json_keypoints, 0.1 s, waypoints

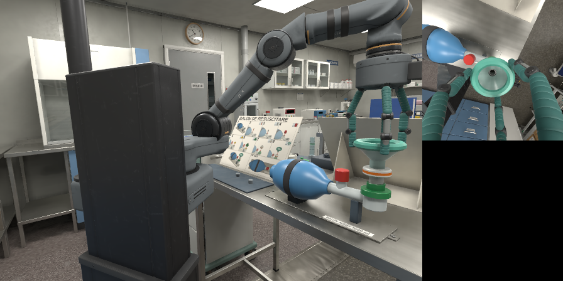R 183 -498 1094, 0 -2 -100, 48 -88 2, 98. Base. Camera -453 -357 1199, 90 41 -15, 41 -91 -4
{"arm": {"points": [183.6, -495.8, 1214.4, 155.3, -446.1, 1093.5, 211.5, -550.1, 1095.4]}, "base": [0.0, 0.0, 0.000]}

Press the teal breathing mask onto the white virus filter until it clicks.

{"arm": {"points": [184.1, -499.5, 1213.2, 158.9, -452.6, 1093.3, 209.4, -546.1, 1093.1]}, "base": [-0.2, 0.7, -0.001]}
